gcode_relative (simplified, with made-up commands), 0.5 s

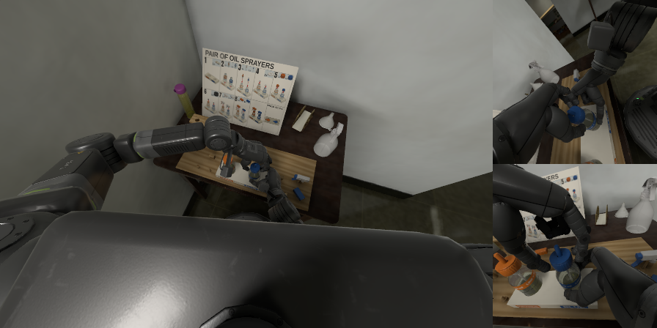R 308 -18 811, 36 64 -67, 87 -49 0, 39, tips 14 18 125, 24 73 126, 7 72 126, -11 43 56, -22 42 51. L 308 -11 880, -2 -1 -100, -13 99 -1, 41, tips 15 -19 124, 24 -75 125, 6 -75 125, -10 -40 66, -22 -39 60. Base. Head 4 64. Camera 55 5 1428, 44 3 -90, 6 -100 0

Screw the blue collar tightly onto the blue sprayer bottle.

T1 G91 G1 X-0.5 Y-0.1 Z0.2 A0.0 B0.0 C0.0 S24.7
T2 G91 G1 X0.5 Y-0.3 Z0.8 A0.0 B-0.1 C52.8 S30.2
T2 M100 (thumb) 0.5 -10.4 -1.1
T2 M100 (index) 0.0 4.7 0.0
T2 M100 (middle) 0.0 4.7 -1.0
T2 M100 (little) 0.0 0.0 -1.2
